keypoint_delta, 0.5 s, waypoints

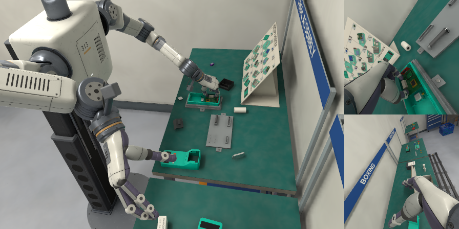R -62 459 299, 81 56 -15, -33 23 -92, 96, tips 15 -12 123, 21 106 124, 4 106 125, -13 107 122, -28 104 102. L 124 921 1131, 6 96 27, -98 0 21, 18, tips 15 -24 124, 15 -69 125, 6 -45 63, -10 -43 56, -22 -41 51. Camera 961, -6 68 73, 100 9 0

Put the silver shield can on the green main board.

R500500500 L500476500496500501505500499t501501500i500499500m500500506r500502507l501503504
